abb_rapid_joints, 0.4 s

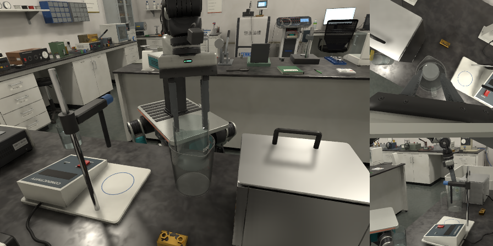R joints 21 54 -6 64 7 50 -4, 651 -287 191, 19 -8 -98, -42 -91 0, 58. Torso joints 277. Camera 1054 -517 433, -79 42 -45, 49 87 -5
MoveAbsJ [21.3,53.8,-6.1,64.4,6.7,50.2,-3.5], vmax, fine, tool0;
g_MoveTo 58.3;
Set_torso [276.6];

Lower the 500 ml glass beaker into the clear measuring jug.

MoveAbsJ [21.6,59.6,-5.5,65.3,7.1,43.4,-3.9], vmax, fine, tool0;
g_MoveTo 64.5;
